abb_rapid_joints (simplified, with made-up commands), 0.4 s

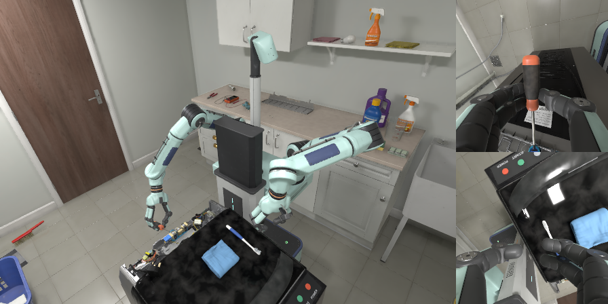R joints -69 -33 98 105 17 93 -23, -387 -349 1091, 0 16 -99, -87 49 8, 31, tips 0 -28 159, 15 26 160, -15 25 160. L joints 24 -58 -132 98 -93 48 55, -586 192 861, -35 -35 -87, 94 -12 -33, 20, tips 0 22 176, 15 -21 178, -15 -20 178. Torso joints 540. Camera -961 -733 1869, 59 60 -54, 69 -73 -6
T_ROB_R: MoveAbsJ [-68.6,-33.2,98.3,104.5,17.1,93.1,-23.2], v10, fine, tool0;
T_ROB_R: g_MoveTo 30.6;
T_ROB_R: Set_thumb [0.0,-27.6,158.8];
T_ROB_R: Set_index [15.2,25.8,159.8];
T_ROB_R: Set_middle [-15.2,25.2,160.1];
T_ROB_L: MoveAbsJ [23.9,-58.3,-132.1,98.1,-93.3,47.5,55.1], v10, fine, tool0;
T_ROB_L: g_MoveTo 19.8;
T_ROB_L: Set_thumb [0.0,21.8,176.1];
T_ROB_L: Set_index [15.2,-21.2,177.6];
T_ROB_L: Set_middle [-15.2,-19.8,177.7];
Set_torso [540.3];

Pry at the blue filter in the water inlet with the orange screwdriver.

T_ROB_R: MoveAbsJ [-68.5,-33.3,98.4,104.6,17.2,93.0,-23.2], v10, fine, tool0;
T_ROB_R: g_MoveTo 30.1;
T_ROB_R: Set_thumb [0.0,-27.3,158.6];
T_ROB_R: Set_index [15.2,25.9,159.7];
T_ROB_R: Set_middle [-15.2,25.1,160.2];
T_ROB_L: MoveAbsJ [18.7,-62.3,-132.3,95.9,-105.1,60.5,56.3], v60, fine, tool0;
T_ROB_L: g_MoveTo 5.1;
T_ROB_L: Set_thumb [0.0,2.9,168.2];
T_ROB_L: Set_index [15.2,-4.1,170.6];
T_ROB_L: Set_middle [-15.2,-7.8,173.7];
Set_torso [541.3];
